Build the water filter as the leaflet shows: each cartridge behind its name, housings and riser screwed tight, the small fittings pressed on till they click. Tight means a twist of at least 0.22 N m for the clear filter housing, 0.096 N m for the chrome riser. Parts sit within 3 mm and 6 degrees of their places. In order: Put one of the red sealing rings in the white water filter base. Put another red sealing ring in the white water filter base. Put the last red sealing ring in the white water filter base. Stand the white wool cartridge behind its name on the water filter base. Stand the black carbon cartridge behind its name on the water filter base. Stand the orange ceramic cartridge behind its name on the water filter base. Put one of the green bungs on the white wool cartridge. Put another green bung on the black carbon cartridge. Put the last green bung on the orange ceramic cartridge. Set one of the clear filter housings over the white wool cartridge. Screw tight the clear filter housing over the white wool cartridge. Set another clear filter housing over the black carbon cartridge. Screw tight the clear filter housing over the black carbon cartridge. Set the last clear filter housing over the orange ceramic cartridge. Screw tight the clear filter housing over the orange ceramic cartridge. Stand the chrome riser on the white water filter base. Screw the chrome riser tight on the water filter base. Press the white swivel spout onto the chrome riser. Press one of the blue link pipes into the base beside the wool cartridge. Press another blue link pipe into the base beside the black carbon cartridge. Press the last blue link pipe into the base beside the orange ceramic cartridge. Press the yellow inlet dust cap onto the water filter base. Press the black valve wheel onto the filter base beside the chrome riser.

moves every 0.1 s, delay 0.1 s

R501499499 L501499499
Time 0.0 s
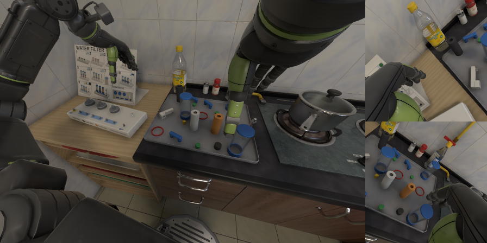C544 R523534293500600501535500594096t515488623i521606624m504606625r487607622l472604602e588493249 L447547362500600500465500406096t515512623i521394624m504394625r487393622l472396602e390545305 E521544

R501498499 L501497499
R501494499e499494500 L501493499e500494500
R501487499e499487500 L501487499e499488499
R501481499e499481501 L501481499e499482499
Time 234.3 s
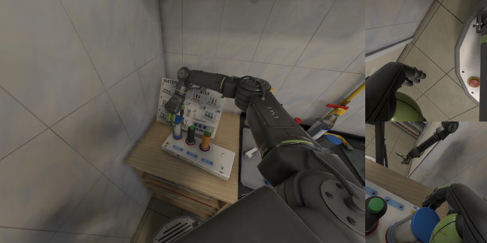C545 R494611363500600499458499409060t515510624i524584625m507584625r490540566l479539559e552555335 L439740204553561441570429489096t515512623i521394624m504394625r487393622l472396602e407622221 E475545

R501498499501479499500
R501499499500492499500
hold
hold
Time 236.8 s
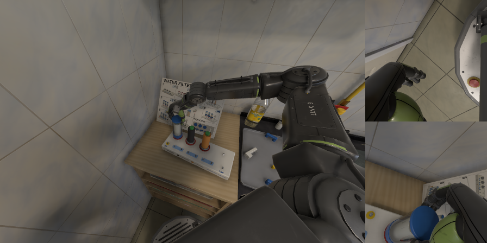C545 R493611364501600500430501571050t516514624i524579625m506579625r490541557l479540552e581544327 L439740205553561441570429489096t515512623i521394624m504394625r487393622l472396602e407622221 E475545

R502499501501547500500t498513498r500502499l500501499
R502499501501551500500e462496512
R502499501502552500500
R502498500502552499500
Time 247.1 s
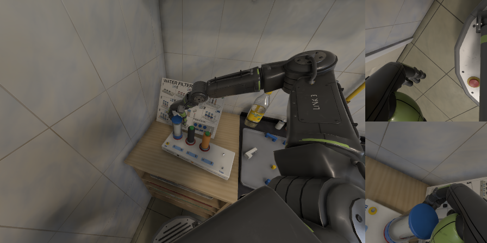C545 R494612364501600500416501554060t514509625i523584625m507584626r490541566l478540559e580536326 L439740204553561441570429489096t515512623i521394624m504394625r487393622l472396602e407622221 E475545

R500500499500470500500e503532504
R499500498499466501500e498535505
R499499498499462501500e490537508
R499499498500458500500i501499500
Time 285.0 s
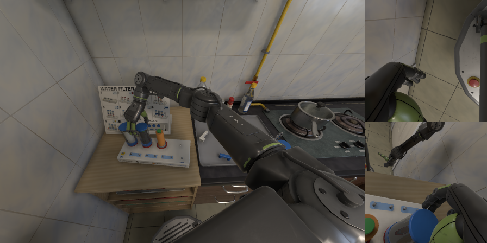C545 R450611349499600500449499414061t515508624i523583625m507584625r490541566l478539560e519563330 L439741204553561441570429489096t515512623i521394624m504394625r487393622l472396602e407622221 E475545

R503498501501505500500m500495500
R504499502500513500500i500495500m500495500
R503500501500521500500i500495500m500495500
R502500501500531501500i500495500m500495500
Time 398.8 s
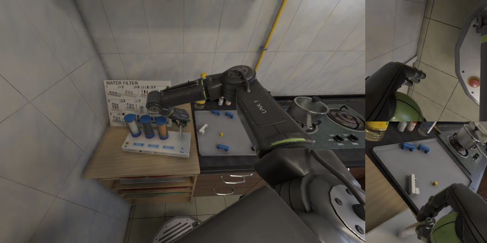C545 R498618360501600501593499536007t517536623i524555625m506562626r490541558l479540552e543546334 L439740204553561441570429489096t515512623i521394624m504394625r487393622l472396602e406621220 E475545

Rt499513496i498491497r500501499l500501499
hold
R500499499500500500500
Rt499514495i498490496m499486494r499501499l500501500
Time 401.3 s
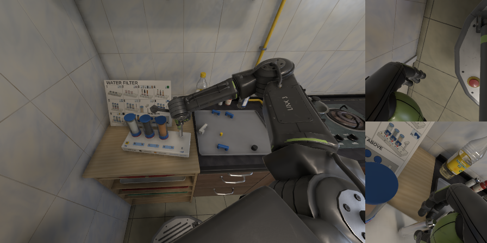C545 R497618360500600499495501600023t515528624i524566625m506566626r490541561l478540556e572541331 L439740204553561441570429489096t515512623i521394624m504394625r487393622l472396602e406621221 E475545

R501499499500451501500r500500502l501500502e535498486
R502499499500457501500r500500502e521492489
R501498499500461501500r500500502l501500501
R500497500500466501500l500500501e512503495
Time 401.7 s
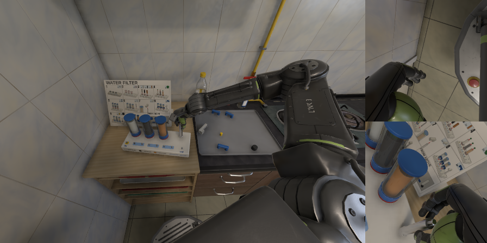C545 R497619359501600499432501573022t515528624i523565625m506566626r490541564l479540558e582539326 L438739204553561441570430489096t515512623i521394624m504394625r487393622l472396602e406621221 E475545

R500498501500472501500r500499501
R501499500500484501500l500499501
hold
R500498498500499500500
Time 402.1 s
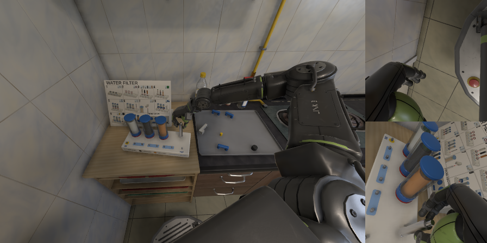C545 R497618360500600499412501548022t515528624i523565625m506566626r490540566l478539559e584541325 L438740204553561441570429489096t515512623i521394624m504394625r487393622l472396602e406621221 E475545

hold
hold
R500499498500501500500t500504500i500496500m501494499e501504500
R500499498500503500500e505508499
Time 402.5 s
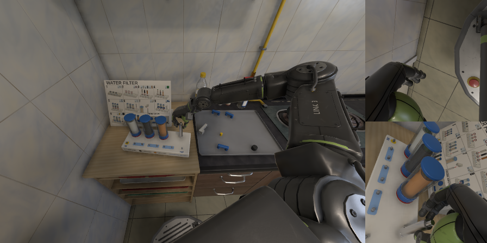C545 R497618359500600499412501547022t515529624i523565625m506566626r490540566l478539560e584541325 L439740204553561441570429489096t515512623i521394624m504394625r487393622l472396602e406621221 E475545

R501499498500505500500t500504500i500496500m500495500
R500499498500508500500t500499500i500496500m500495500
R500499498501514500500i500496500m499500500
R500500498500520500500i500496500
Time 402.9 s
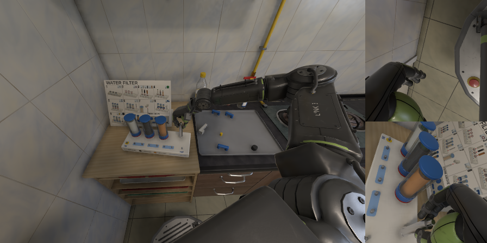C545 R497618359500600499417500556015t515531624i523559625m507560626r490540566l478539560e585543325 L438740204553561441570429489096t515512623i521394624m504394625r487393622l472396602e406621221 E475545

R500500498500529500500i500496500
R499499499500537499500i500495500m500499499
R499499499501545499500t500505499i500499499m500496498
R499499499501550499500t501513497i499496498m500492497r500500498l501501498e465501515
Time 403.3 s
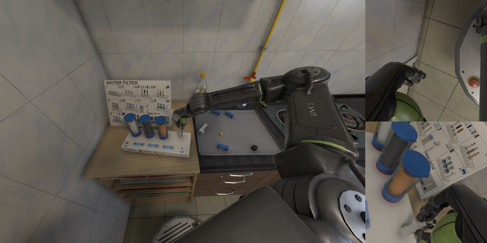C545 R497618359500600499444501583014t515530624i524556626m506563626r490540566l478539560e582544327 L438740204553561441570429489096t515512623i521394624m504394625r487393622l472396602e406621221 E475545

R500499500501551500500t502519494i498494497m500489496r500500497
R500498499501551500500i498493497m500489495r500500497l501500497e454500513
R501498499501551499500t501516494i498492497m499488495r500500497l501500497
R501498499500551499500m499487495r500500497e453499507
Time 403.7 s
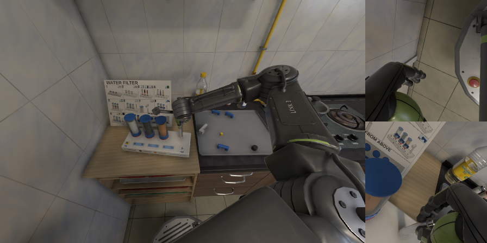C545 R497618360499600499524501597007t516536623i523554624m506562626r490540563l479539557e562545334 L439739204553561441570429489096t515512623i521394624m504394625r487393622l472396602e406621221 E475545

R501497498500552499500r500500497l500500498
R501497497500550499500r500500497l500500498
R501497496500542500500e471504501
R501497496500532500500t500515495m500486494r500501497l500501498e477495499
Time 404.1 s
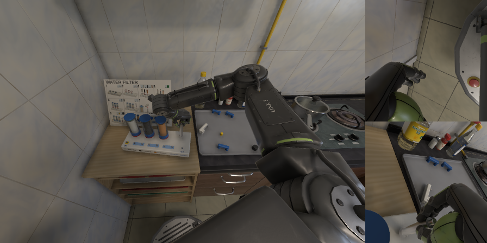C545 R498618360500600500583500556007t516537623i523554625m506562626r490540559l479540554e546547335 L439739204553561441570429489096t515512623i521394624m504394625r487393622l472396602e406621220 E475545

R501497496500518500500e486495499
Re496497499
Rm499485494r500501499l500501499
hold
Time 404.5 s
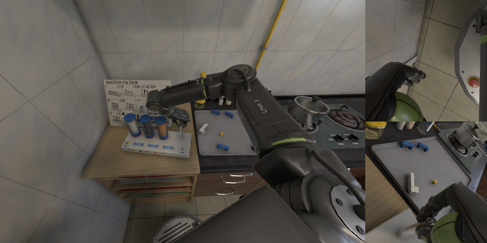C545 R498618359500600500593500536007t516536623i523554625m507562626r490541557l479540552e543546334 L439739204553561441570429489096t515512623i521394624m504394625r487393622l472396602e406621220 E475545

R500499499500500500500
Rr499502499
hold
hold
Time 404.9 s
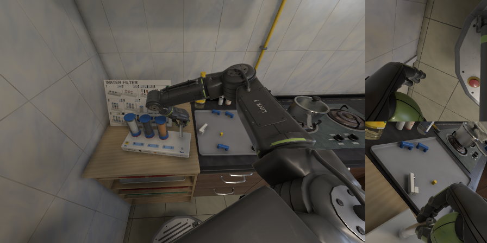C545 R498618360501600501593499536007t516536624i523554625m507562626r490543556l478541551e542546335 L439739204553561441570429489096t515512623i521394624m504394625r487393622l472396602e406621221 E475545

R500499499500500500500
hold
hold
hold
R501499499500500500500
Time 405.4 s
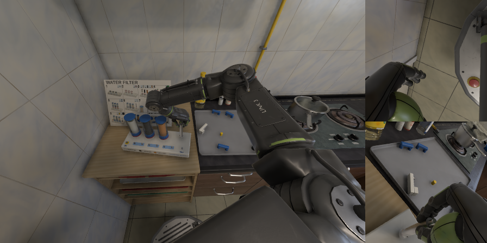C545 R498618360501600501594498535007t516536624i523553624m506562626r490543556l478541551e542546335 L439739204553561441570429489096t515512623i521394624m504394625r487393622l472396602e406621221 E475545

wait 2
Rt499516494i499494498
hold
R500498498499497501500t499509497i499497499m499492497
R500498497498491502500t500501500i499500500m500499500
R500497497498482501500t500498500i500502500m500502500
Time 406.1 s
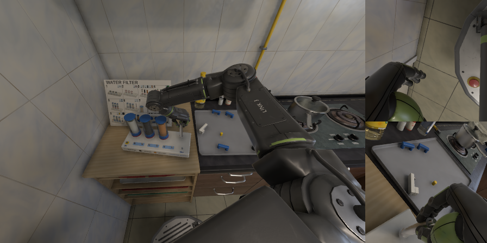C545 R498618360500600500591500541008t516536624i523554625m506562627r490543556l478541551e544545335 L439739204553561441570429489096t515512623i521394624m504394625r487393622l472396602e406621221 E475545

R500498497499470500500t500496500i500503500m500503500
R500499497500458500500t499493500i500508499m500505499r500499502l500500502
R500499497499450501500i500509499m500503498r500498504e534489497
R501499498499446501500i500508500m500500499r500497505l501498505
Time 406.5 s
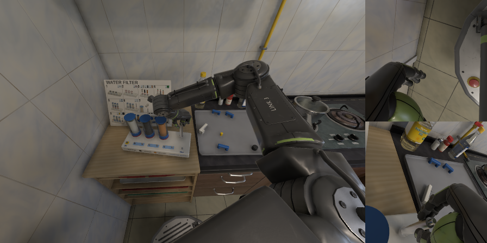C545 R497618359500600499563501578019t516530624i523561625m506567626r490542557l478541552e550543335 L439739204553561441570429489096t515512623i521394624m504394625r487393622l472396602e406621221 E475545

R501499499499445501500i500503501r500499506l500499503e547494492
R502500499500445501500l501498505
R502500498500445501500r500501503l501499503e547500486
R502500498500448501500r500500502
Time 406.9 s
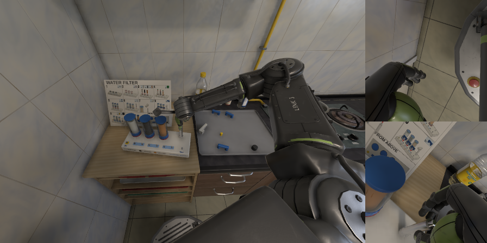C545 R497618359500600499476501597023t516528624i523566625m506566626r490541564l479539558e574541330 L439739204553561441570429489096t515512623i521394624m504394625r487393622l472396602e405621221 E475545

R501498499500454501500r500500502l500500501e530497487
R502498499499458501500e517491490
R501498500499463501500r500500501e512495493
R500499500500468501500e511507496
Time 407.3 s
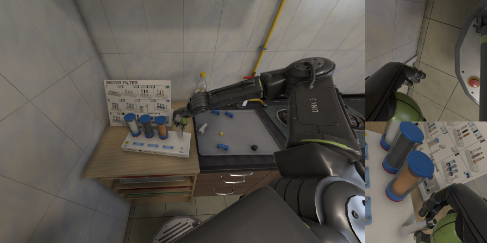C545 R497618358501600498423501564023t516528624i523566625m506566626r490541566l478539559e583538326 L438739205553561441570429489096t515512623i521394624m504394625r487393622l472396602e405621221 E475545

R501499500500477501500
R501499500500489501500
hold
R500499499
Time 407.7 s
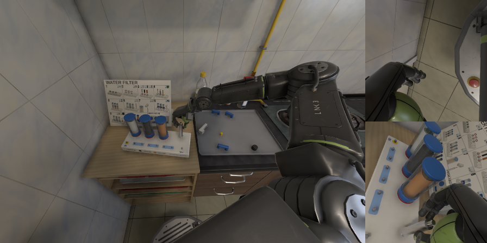C545 R497618358500600499411500546023t516528624i523566625m506566626r490541566l478539559e585541325 L438739204553561441570429489096t515512623i521394624m504394625r487393622l472396602e405621221 E475545

hold
R500499499500501500500t499504501i500495500m500495500
R501499499500502500500
R501499498500504500500t500504500i500495500m500494500e504505499
R500498499500507500500t500506500i500495500m500494500e502506500
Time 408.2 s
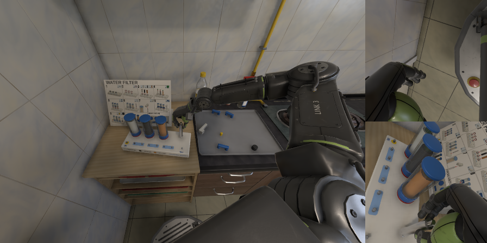C545 R498618358499600498413500549015t515531625i523561626m506561626r490541566l478539559e585541325 L438739204553561441570429489096t515512623i521394624m504394625r487393622l472396602e405621221 E475545

R500499499500511500500t500506500i500495500m500499500
R500499498501516499500t500501500i500494500
R499500498500524499500t500500499i500494500e498510503
R498500499500533500500t501509498i500497499m500493498
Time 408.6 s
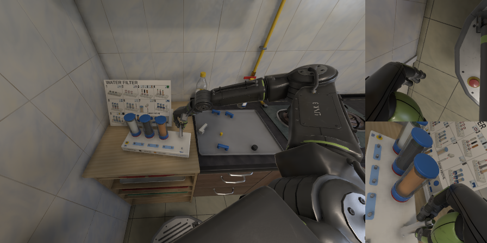C545 R498618359500600499424501565012t515533625i524556626m506562627r490541566l478539559e585542325 L438739204553561441570429489096t515512623i521394624m504394625r487393622l472396602e405621221 E475545

R499499499500541500500t502517495i499496497m500490496r500500497l500501498
R499499500501548499500t502523492i498494496m499486494l501500497
R499499500501551499500t502522492m499485493r500500497l501501497
R500498500501552499500r500500497l501501498e455501515
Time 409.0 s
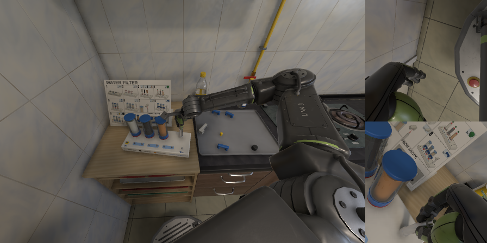C545 R497618359499600499486501599007t515536625i523553624m506562627r490541563l479539557e574547331 L438739204553561441570429489096t515512623i521394624m504394625r487393622l472396602e405621221 E475545

R500498500501552499500r500500497l501501498
R501498500501552499500r500500497l500500498e452497509
R501497500500551500500r500500497l500500498
R501497499500552499500
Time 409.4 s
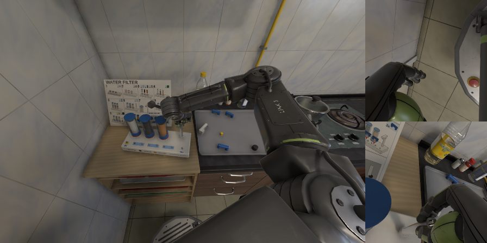C545 R498617360499600499559501581007t516536625i523553624m506562627r490541559l479540554e555546335 L439738204553561441570429489096t515512623i521394624m504394625r487393622l472396602e405620221 E475545

R501497498500546499500t501520492r500501497l500501498e464503502
R502497498500537499500e471494500
R502497498501524500500e481492499
R501496497500511500500
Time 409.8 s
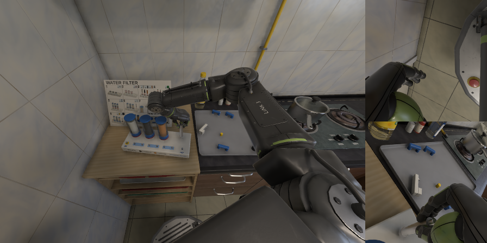C545 R498619359500600499592500538007t516537624i523554624m506562627r490541557l478541552e544547335 L439740204553561441570429489096t515512623i521394624m504394625r487393622l472396602e406621220 E475545

Rt500519493m499484492r500501499l500501499
hold
R501497498500500501500
hold
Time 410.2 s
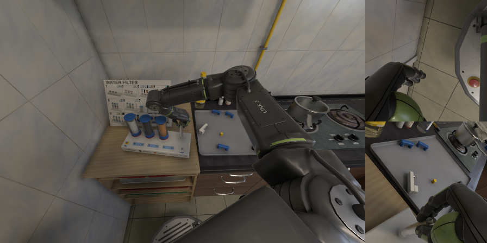C545 R498618359500600499593500536007t516537625i523554625m506562627r490542556l478542551e543547335 L439739204553561441570429489096t515512623i521394624m504394625r487393622l472396602e406621221 E475545

hold
R500499498500500500500
hold
hold
hold
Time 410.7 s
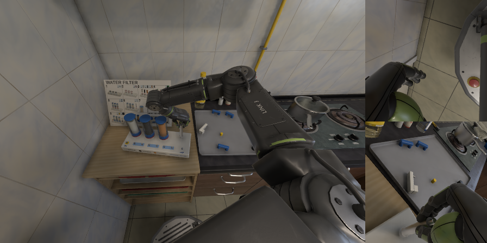C545 R498619360500600499594500535007t516537625i523554624m506562627r490542556l478542551e543547335 L439739204553561441570429489096t515512623i521394624m504394625r487393622l472396602e406621221 E475545

R500497498500493500500t499512496i499497499m499490496
R500496497500485500500t500502500i500499500m500498500
R500497497500474500500t500498500i500502500m500502500
R500497497500462501500t499496500i500503500m501504500
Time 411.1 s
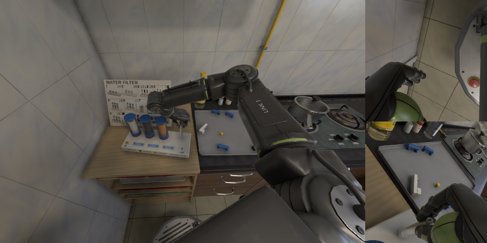C545 R498618359500600500585500553010t517536625i524556625m506564627r490542556l478542551e546546335 L439739204553561441570429489096t515512623i521394624m504394625r487393622l472396602e406621221 E475545

R501498498499452501500t499492500i500507500m500506499r500499501l500499501e532489498
R501499498499446500500i500508499m500505498r500497503l500500503
R501500499499444500500t499496500i500507500m500500499r500499506l500499504e544492493
R501501498499444500500i500503500m500497499r500500505l501498506
